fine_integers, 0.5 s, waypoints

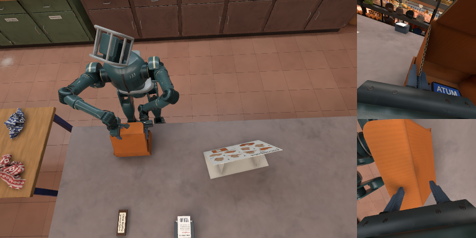R 483 -40 245, 2 0 -100, 100 -2 2, 65. L 487 103 116, 95 3 -32, 4 -100 5, 2. Base. Camera 965 343 1414, -42 0 -91, 9 100 -4
48282,-3973,24514,22292,21951,255,6548,48743,10274,11608,25354,993,18291,234,0,0,0

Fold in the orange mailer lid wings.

48944,-4136,20151,22343,22002,-29,6148,48867,10285,11773,25448,1031,18249,31,-9,4,0
